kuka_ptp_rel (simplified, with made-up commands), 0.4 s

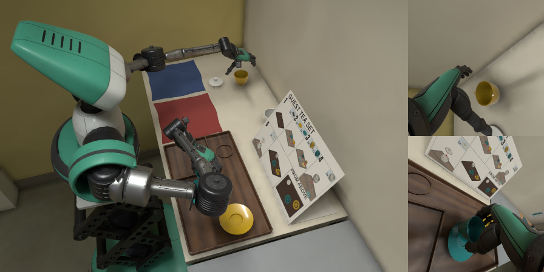R joints 85 25 -102 127 49 -115 120, 338 -70 106, -9 -22 -97, 91 -41 1, 66, tips 15 8 125, 21 88 126, 4 88 125, -12 84 122, -28 86 109. L joints 70 43 -59 46 46 -53 12, 673 488 98, -5 25 -97, -98 -18 0, 96, tips 15 29 113, 21 -122 113, 4 -122 115, -13 -123 111, -29 -119 90. Torso joints 284. Base. Camera 193 -795 1142, 13 65 -75, 96 -26 -5

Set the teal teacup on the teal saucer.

R: PTP_REL {A1 5.21, A2 -1.10, A3 -8.62, A4 0.81, A5 6.38, A6 3.91, A7 12.94}
R: GRIP(50.8)
L: PTP_REL {A1 0.04, A2 -0.02, A3 0.02, A4 -0.09, A5 0.06, A6 0.01, A7 -0.10}
